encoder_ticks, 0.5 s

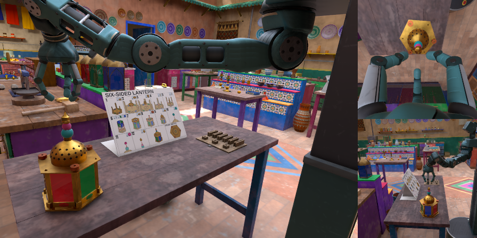R joints -54 79 41 -43 -110 -113, 487 436 337, 1 0 -100, -85 53 0, 46, tips 0 -32 152, 27 16 153, -27 15 153. Torso joints 641. Base. Camera -184 603 466, 70 -66 -29, -67 -74 6
1436,2950,2515,1556,796,760,46,0,-32,152,27,16,153,-27,15,153,641,0,0,2048

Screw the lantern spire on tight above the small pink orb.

1436,3007,2462,1554,793,757,50,0,-34,152,29,16,153,-28,16,153,640,0,0,2048
